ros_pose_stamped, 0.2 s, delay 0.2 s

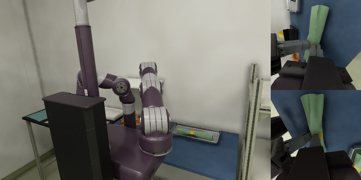R 412 31 868, -8 0 -100, 100 0 -8, 0. L 379 33 850, 76 1 -65, -65 -2 -76, 5. Base. Camera -503 -461 1480, 82 51 -27, 51 -86 -6
right_pose: {position: {x: 0.4119, y: 0.0307, z: 0.8683}, orientation: {x: -0.706, y: -0.707, z: 0.026, w: 0.028}}
right_gripper: {position: 0.0000}
left_pose: {position: {x: 0.3795, y: 0.0325, z: 0.8503}, orientation: {x: -0.650, y: 0.636, z: -0.293, w: 0.295}}
left_gripper: {position: 0.0050}
base: {forward: 0.0000, left: 0.0000, turn_left: 0.000}

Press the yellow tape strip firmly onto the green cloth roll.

right_pose: {position: {x: 0.4114, y: 0.0303, z: 0.8645}, orientation: {x: -0.706, y: -0.707, z: 0.028, w: 0.028}}
right_gripper: {position: 0.0003}
left_pose: {position: {x: 0.3779, y: 0.0329, z: 0.8468}, orientation: {x: -0.648, y: 0.638, z: -0.294, w: 0.294}}
left_gripper: {position: 0.0140}
base: {forward: 0.0000, left: 0.0001, turn_left: 0.000}
